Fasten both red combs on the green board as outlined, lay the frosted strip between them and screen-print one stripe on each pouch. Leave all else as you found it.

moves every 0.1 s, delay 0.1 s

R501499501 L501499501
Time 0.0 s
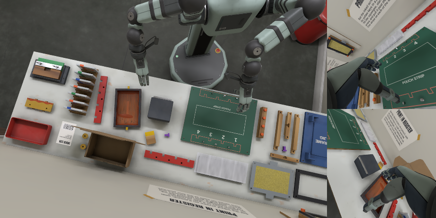C581 R478725328500600500515500401080t513490603i518589604m503590605r489590602e524647366 L588730297500600499486501599081t513510603i518411604m503411605r489410602e629656367

R501492501t500503501i500497501m500496500r500496500 L508502501
R501481501t500507501i500493501m500493500r500493500 L519507501
R502473502t500510501i500490501m500490500r500490500 L533513500
R502470501t500511500i500490500m500489500r500490500 L544518500
R501474501t500511500i500490500m500489500r500489500 L549520499
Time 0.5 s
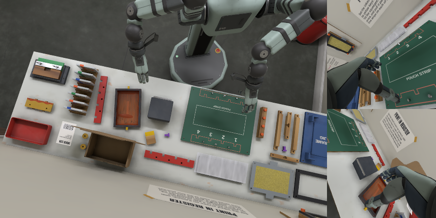C581 R478717328500600500515500401070t513498605i518580606m503581605r490581602e526645370 L598734297501600499486501599081t513510603i518411604m503411605r489410602e635656367

R501482501t500505500i500498500m500498500r500494500 L548520499
R500490501t501521499i500488500m500494500r500495500 L543518499
R500495501t500502500i500498500m500498500r500499500 L537515500
Rt500507500i500497500m500497500r500499500 L528511500
Rt500493500i500502500m500499500r500499500 L519507501
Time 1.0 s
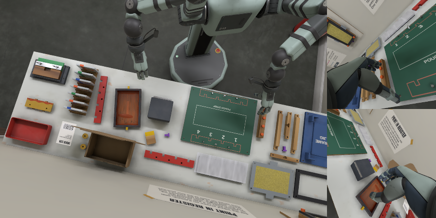C581 R478710328500600500515500401045t513513605i518569606m503572605r490572602e527643374 L621744296501600499486501599081t513510603i518411604m503411605r489410602e653659367

Rt500495500i500501500 L511504501
hold
hold
hold
hold
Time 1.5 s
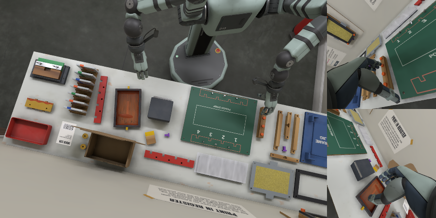C581 R478710328500600500515500401050t513508605i518571606m503571605r490571602e527643374 L625745296501600499486501599081t513510603i518411604m503411605r489410602e657661367

hold
hold
R501499502 L501498501
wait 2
L501499502
R501499501 B502497504
B509488515
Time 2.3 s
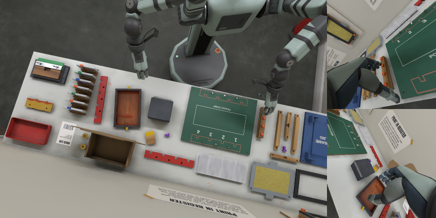C581 R478710328500600500515500401050t513508605i518571606m503571605r490571602e527643374 L625745296501600499486501599081t513510603i518411604m503411605r489410602e657660367

B518476529
B526466541
R496503496 B532459550
B536454555
B537453557
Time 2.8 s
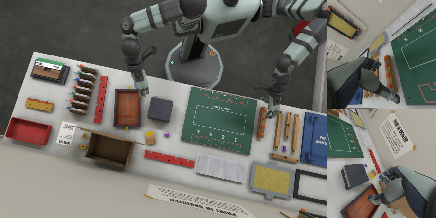C581 R479710304500600500527500404050t513508605i518571606m503571605r490571602e522643355 L628745289501600499474501597081t513510603i518411604m503411605r489410602e651660364

B535456554
B531462548
B524470538
B515480525
B506492511
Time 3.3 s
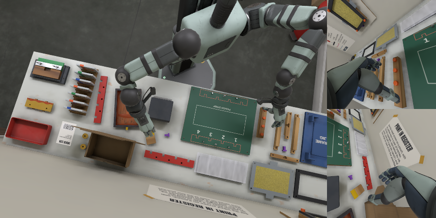C581 R485710264500600500545500410050t513508605i518571606m503571605r490571602e518643324 L634745278501600500456501590081t513510603i518411604m503411605r489410602e643660357

hold
hold
hold
hold
hold
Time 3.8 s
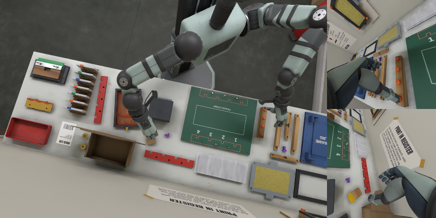C581 R487709262500600499546499411050t513508605i518571606m503571605r490571602e518643321 L636744279501600499454501589081t513510603i518411604m503411605r489410602e643660357

hold
hold
hold
hold
R506511493500505500500
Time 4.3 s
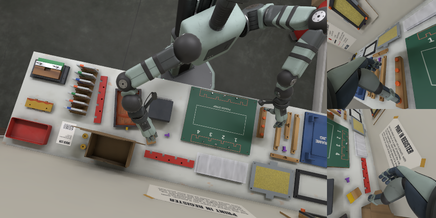C581 R486710262500600500546500411050t513508605i518571606m503571605r490571602e518643321 L635745278501600499455501589081t513510603i518411604m503411605r489410602e642660356

R511524483499510500500
R517536474499515500500
R521543469499518500500
R522546468498520500500
R521546468498521500500
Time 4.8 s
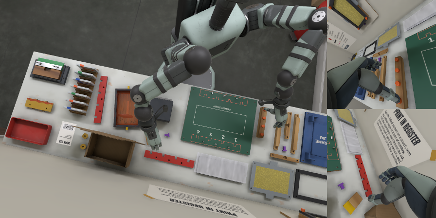C581 R493724250500600499527499404051t513508605i518571606m503571605r490571602e528649311 L635745278501600500454501589081t513510603i518411604m503411605r489410602e642660356

R521546467498520500500e539537472
R521545467498519500500
R519541471498517500500
R517534476498515501500
R512524484499511501500
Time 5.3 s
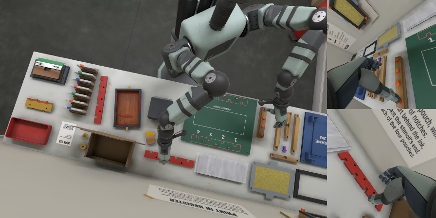C581 R505749232500600496491496400051t513508605i518571606m503571605r490571602e547668298 L635745278501600500455501589081t513510603i518411604m503411605r489410602e642660356

R508515490499507500500
R503507496
hold
R500499501
hold
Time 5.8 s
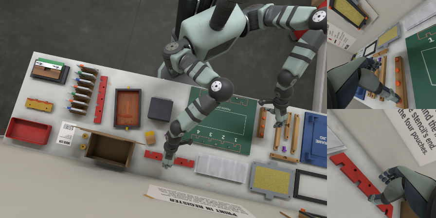C581 R509757227499600495479495402051t513508605i518571606m503571605r490571602e552675296 L635745278501600499455501589081t513510603i518411604m503411605r489410602e642660356

hold
hold
hold
R499499501
R498498501
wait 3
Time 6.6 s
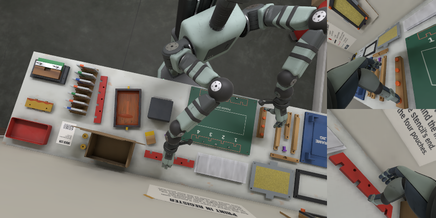C581 R509757227499600495479495402051t513508605i518571606m503571605r490571602e552675296 L635745278501600500455501589081t513510603i518411604m503411605r489410602e642660356

R500508498
R499516495499501500500
R499518494
R499517497
R499515500
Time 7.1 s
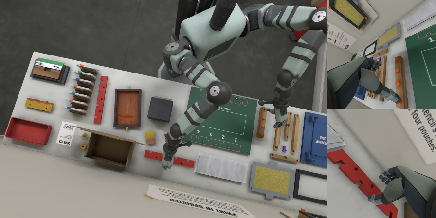C581 R508763224499600495479494402051t513508605i518571606m503571605r490571602e552678294 L635745278501600500455501589081t513510603i518411604m503411605r489410602e642660356

R500513501
R500512501
R500509501
R500505501
hold
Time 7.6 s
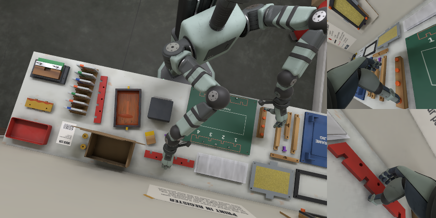C581 R508770224499600494479494402051t513507605i518571606m503571605r490571602e551683291 L635745278501600500455501589081t513510603i518411604m503411605r489410602e642660356

hold
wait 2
Rt500503500i500498500m500496500r500497500
Rt500505500i500496500m500495500r500495500
Rm500495500r500495500
Ri500496500m500495500r500495500
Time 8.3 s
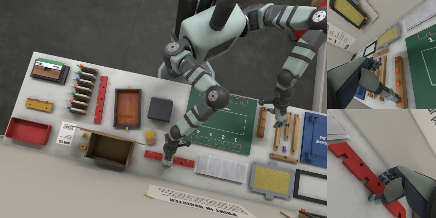C581 R508770224499600495479494402046t512509605i518568606m503568605r490568602e551683291 L635745278501600499455501589081t513510603i518411604m503411605r489410602e642660356

Rt500504500i500495500m500495500r500495500
Rt500505500i500495500m500495500r500495500
Ri500494500m500495500r500495500
Rt500505500i500494500m500495500r500495500
Rt500505500i500493500m500495500r500495500
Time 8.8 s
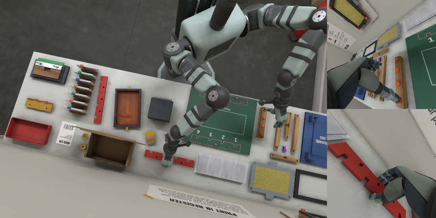C581 R508770224499600495479495402037t512511605i518561606m503561606r490561602e551683291 L636745278501600499455501589081t513510603i518411604m503411605r489410602e642660356

Rt500501500i500498500m500499500r500494500
Rt501513498i500493498m500497499r500498499
Rt502526494i500488496m500494497r500496499
Rt503535490i499483494m500492497r500495499
Rt503533490r500496499
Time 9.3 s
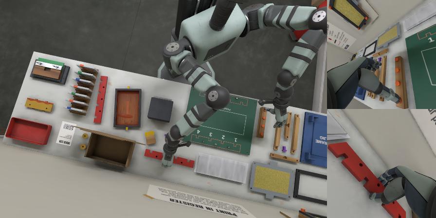C581 R508770224499600495479494402033t513512605i518558605m503558605r489558602e551683291 L635745278501600499455501589081t513510603i518411604m503411605r489410602e642660356

Rt503534490i499482494m500490497r501495499
Rt502533490
Ri500481494
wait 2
Re497498499
R499501501e486486499
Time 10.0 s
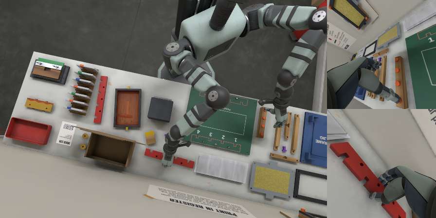C581 R508770224499600495479495402032t513513605i517558605m503558605r490557603e551683291 L635745278501600499455501589081t513510603i518411604m503411605r489410602e642660356

Re475477498
Re470475499
Re467477499
R500501502500500501500e465480499
Re463484498
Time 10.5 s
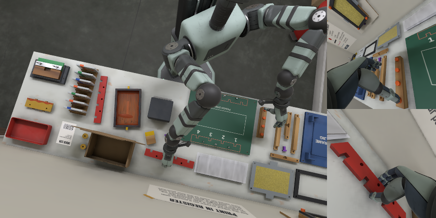C581 R508770224499600494478494403032t513513605i517558606m503558605r490557602e538672290 L635745279501600499455501589081t513510603i518411604m503411605r489410602e642660356

Re461488498
Re459492498
Re458496498
R500501501t500533490r500495498e457500498
R501501501500499500500e457504498
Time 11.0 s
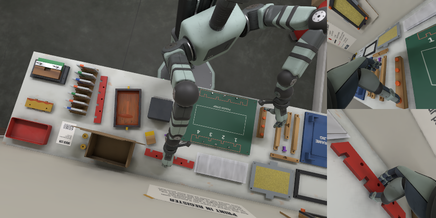C581 R508769224499600494478494403032t513513605i517558606m503558605r490557603e517665290 L635745278501600499455501589081t513510603i518411604m503411605r489410602e642660356

Re459507498
R500492501e473502503
R501481502e489492509
R511476504e504487510
R524478509e515487508
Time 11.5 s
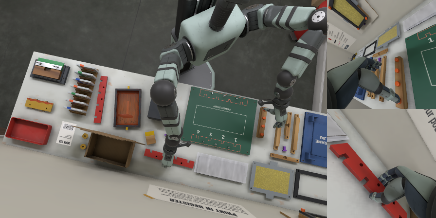C581 R508766224499600495479495402032t513513605i517558606m503558605r489557602e500664292 L635745278501600500455501589081t513510603i518411604m503411605r489410602e642660356

R538485514500499501500
R549491516
R554494518500498500500
R555494519500498500500
R555494520
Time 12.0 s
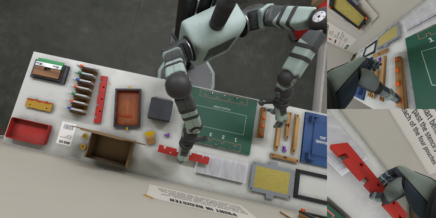C581 R530759231499600494480494402032t513513605i517558606m503558605r489557602e514658296 L635745278501600500454501589081t513510603i518411604m503411605r489410602e642660356

R556494520500499501500
R555494519500498501500
R554494518500498500500
R547495516t499533490m501491497r500496499
R538497513500499500500
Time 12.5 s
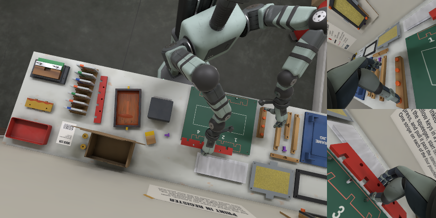C581 R560756241498600495483494402032t513513605i517558606m503558605r489557602e536658302 L636745278501600500455501589081t513510603i518411604m503411605r489410602e642660356

R523503508
R509510504
R502509501
hold
R499499501
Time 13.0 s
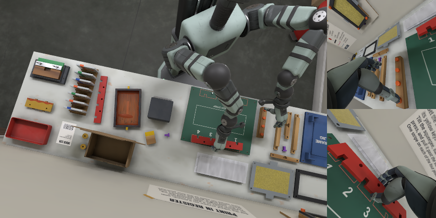C581 R572759245498600495484494401032t511513605i517557606m503558605r489558602e545661304 L636745278501600500455501589081t513510603i518411604m503411605r489410602e642660356

hold
hold
Rt502533490
hold
hold
R499499501499501499500
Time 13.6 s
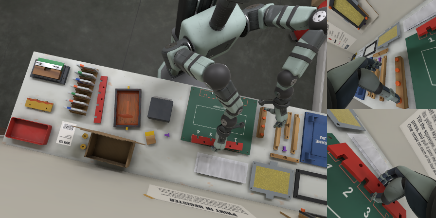C581 R572759245498600495484494401032t511513605i517557606m503558605r489558602e545661304 L636745278501600499455501589081t513510603i518411604m503411605r489410602e642660356

R500500500499504498500
R501501499499506497500
R501503499
R500504501
R499504501
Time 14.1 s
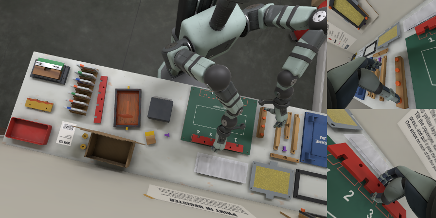C581 R572760244501600494478494403032t511513605i517557606m503558605r489558602e545662303 L636745278501600499455501589081t513510603i518411604m503411605r489410602e642660356

R499504501
R499504501t503533490
R499504501
R499504501
R500504501
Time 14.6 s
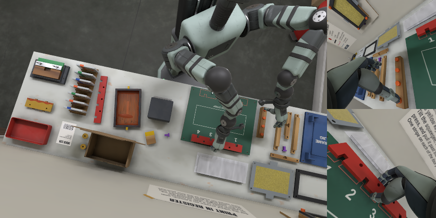C581 R572763244500600494478494403032t512513605i517557606m503558605r489558602e546664302 L636745278501600499455501589081t513510603i518411604m503411605r489410602e642660356

R500504501
R499504501
R499504501
R499504501
R499504501
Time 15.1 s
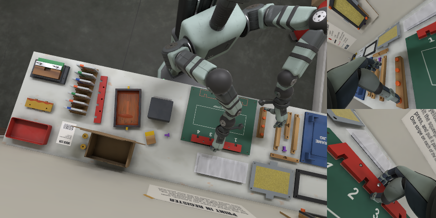C581 R572766244500600494478494403032t512513605i517557606m503558605r489558602e547665301 L636745278501600499455501589081t513510603i518411604m503411605r489410602e642660356

R499503501
R499504501
R499500500
hold
hold
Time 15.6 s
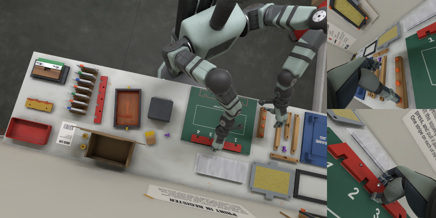C581 R572766244501600494478494403032t512513605i517557606m503558605r489558602e547666301 L636745278501600499455501589081t513510603i518411604m503411605r489410602e642660356

R499499501
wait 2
Rt503532491i499483495
R499500501t501516498i500492498m500496499r500498499
Rt500499500i501500500m500499500r500501500
Ri500501500m500501500
Rr500501500
Rt500500499i500501500m500501500r500501500
Rt500499500i500501500m500502500r500502500
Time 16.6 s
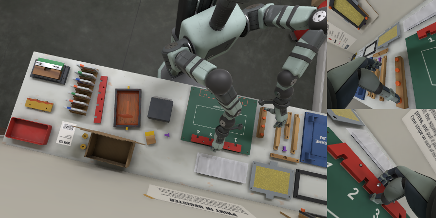C581 R572766244500600494478494403036t512511604i517559606m503560606r489560602e548666301 L636745278501600499455501589081t513510603i518411604m503411605r489410602e642660356

Rt500496500i500506500m500506500r500506500
Rt500494500i500509499m500509499r500509500
Rt501491500i500511500m500510500r500510500
Ri500507500m500507500
hold
hold
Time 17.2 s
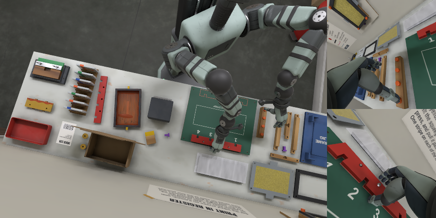C581 R572766244500600494478494403054t512504604i518571606m503571606r489571602e548666301 L636745278501600499455501589081t513510603i518411604m503411605r489410602e642660356

R500492501t501499500
R500481501t501500500r501500500
R499470501499500500500t500503500
R499463501t500505500
R500454500
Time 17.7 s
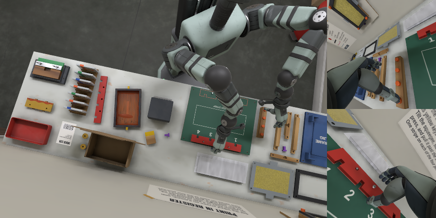C581 R572759244500600493478494403056t513503604i518571606m503572606r490572602e545661304 L636745278501600500455501589081t513510603i518411604m503411605r489410602e642660356

R500445499
R500439499
R500438500
R499438500500501501500
R496438500
